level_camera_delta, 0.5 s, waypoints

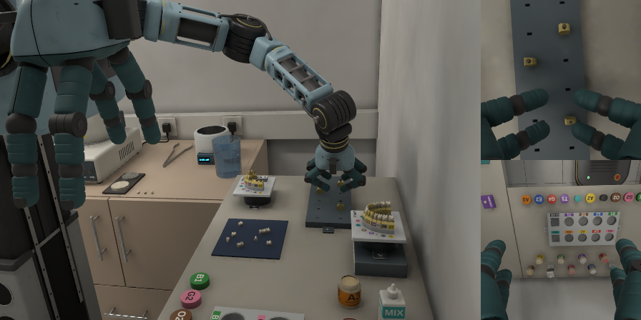R -127 114 332, 0 100 0, 23 0 97, 112, tips 19 -66 131, 19 66 131, -19 66 131, -19 -66 131. L 188 432 906, 10 93 37, 96 1 -29, 21, tips 19 18 109, 19 -18 109, -19 -18 109, -19 18 109. Base. Camera 489, -3 36 93, 100 8 0

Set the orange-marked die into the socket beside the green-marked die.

R500500501500500500500t500500500i500500500m500500500r500500500 L510542493499492499499t500500500i500500500m500500500r500500500 B500500500
